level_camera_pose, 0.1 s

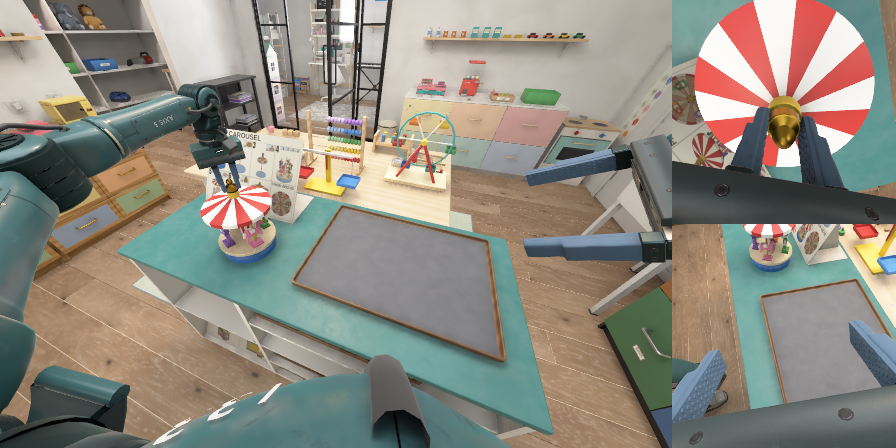R 239 158 211, -65 58 49, 46 -20 86, 110. L -290 325 534, 0 100 0, -83 1 -56, 26. Base. Camera 557, 0 66 75, 100 0 0
R560540303435558549546480586110 L427581384500600500417501444026 B500500500

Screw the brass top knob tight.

L427581384501600501401501486014
